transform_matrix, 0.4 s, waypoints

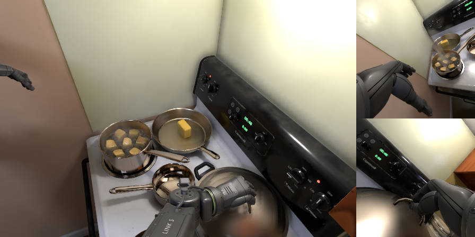R 465 -636 1110, 46 -41 -79, 58 -53 62, 0, tips 13 35 104, 20 41 105, 4 39 104, -10 40 102, -24 40 92. L 347 -24 1318, 0 0 -100, -100 0 0, 81, tips 13 10 103, 18 -89 104, 3 -89 105, -11 -90 102, -24 -88 86. Camera 116 -598 1646, 68 31 -67, 42 -91 0
right matrix: 0.674 0.579 0.458 0.465 0.738 -0.532 -0.414 -0.636 0.004 0.617 -0.787 1.110; gripper: 0.000; thumb: 0.013 0.035 0.104; index: 0.020 0.041 0.105; middle: 0.004 0.039 0.104; ring: -0.010 0.040 0.102; little: -0.024 0.040 0.092
left matrix: 0.000 -1.000 -0.003 0.347 -1.000 0.000 0.002 -0.024 -0.002 0.003 -1.000 1.318; gripper: 0.081; thumb: 0.013 0.010 0.103; index: 0.018 -0.089 0.104; middle: 0.003 -0.089 0.105; ring: -0.011 -0.090 0.102; little: -0.024 -0.088 0.086

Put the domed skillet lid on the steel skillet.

right matrix: 0.677 0.578 0.456 0.464 0.736 -0.534 -0.416 -0.635 0.003 0.617 -0.787 1.112; gripper: 0.001; thumb: 0.016 0.057 0.093; index: 0.016 0.026 0.098; middle: 0.004 0.036 0.102; ring: -0.010 0.039 0.101
left matrix: 0.000 -1.000 -0.002 0.347 -1.000 0.000 0.002 -0.024 -0.002 0.002 -1.000 1.319
